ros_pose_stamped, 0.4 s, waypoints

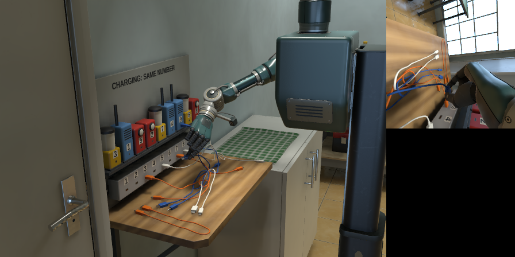R 469 -140 124, 47 36 -81, -55 83 5, 3, tips 12 35 124, 15 60 126, 7 45 63, -10 43 56, -22 42 51. Base. Camera -146 1043 625, 43 -85 -29, -90 -44 -3
pose: {position: {x: 0.4690, y: -0.1397, z: 0.1243}, orientation: {x: -0.264, y: 0.913, z: 0.113, w: 0.289}}
gripper: {position: 0.0027}
thumb: {thumb_x: 0.0120, thumb_y: 0.0349, thumb_z: 0.1240}
index: {index_x: 0.0154, index_y: 0.0601, index_z: 0.1260}
middle: {middle_x: 0.0067, middle_y: 0.0452, middle_z: 0.0625}
ring: {ring_x: -0.0105, ring_y: 0.0430, ring_z: 0.0556}
little: {little_x: -0.0221, little_y: 0.0418, little_z: 0.0508}
base: {forward: 0.0000, left: 0.0000, turn_left: 0.000}

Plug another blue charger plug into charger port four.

pose: {position: {x: 0.5104, y: -0.1171, z: 0.1019}, orientation: {x: -0.064, y: 0.928, z: 0.059, w: 0.363}}
gripper: {position: 0.0000}
thumb: {thumb_x: 0.0179, thumb_y: 0.0615, thumb_z: 0.1127}
index: {index_x: 0.0208, index_y: 0.0334, index_z: 0.1141}
middle: {middle_x: 0.0067, middle_y: 0.0452, middle_z: 0.0626}
ring: {ring_x: -0.0107, ring_y: 0.0433, ring_z: 0.0554}
little: {little_x: -0.0217, little_y: 0.0417, little_z: 0.0508}
base: {forward: 0.0001, left: 0.0000, turn_left: 0.000}
